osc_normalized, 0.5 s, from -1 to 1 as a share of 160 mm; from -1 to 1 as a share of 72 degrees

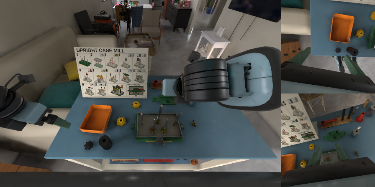R 458 -124 223, 64 -2 -77, -3 -100 0, 43. L 342 311 185, 16 -2 -99, -18 -98 -1, 110. Base. Head 0 48. Camera 184 0 510, 67 0 -74, 0 -100 0

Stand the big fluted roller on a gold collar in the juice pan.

[0.309, -0.474, -0.142, 0.001, -0.002, -0.119, -0.05, 0.000, 0.000, 0.000, 0.000, 0.000, 0.000, -1.00, 0.000, 0.000, 0.000, 0.000, 0.000]
